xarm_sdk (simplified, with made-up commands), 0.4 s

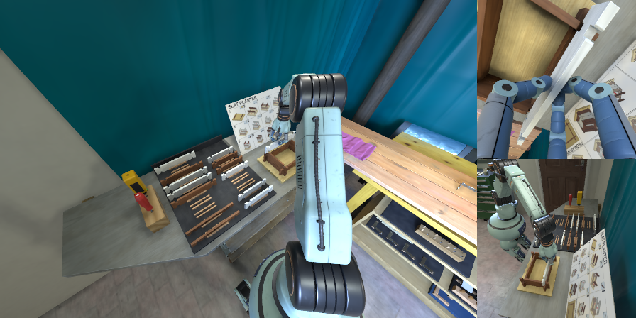R 445 -401 119, 0 -3 -100, 100 -2 1, 3, tips 0 -14 144, 6 5 143, -4 5 143. Base. Head -36 47. Camera 36 163 691, 55 -40 -73, -59 -81 0
arm.set_servo_cartesian([444.7, -401.4, 119.0, 179.7, 1.5, 88.9])
arm.set_gripper_position(16)
arm.move_thumb(0.0, -13.7, 144.3)
arm.move_index(6.0, 5.0, 142.5)
arm.move_middle(-3.9, 5.1, 143.1)
base.move(0.0, 0.0, 0.0)
head.move(-36.0, 47.1)

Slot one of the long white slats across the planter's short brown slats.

arm.set_servo_cartesian([445.4, -402.0, 110.7, 179.7, 1.5, 88.9])
arm.set_gripper_position(159)
arm.move_thumb(0.0, 12.3, 127.8)
arm.move_index(-20.8, -12.3, 117.7)
arm.move_middle(23.1, -13.5, 115.7)
base.move(-0.2, 0.1, 0.0)
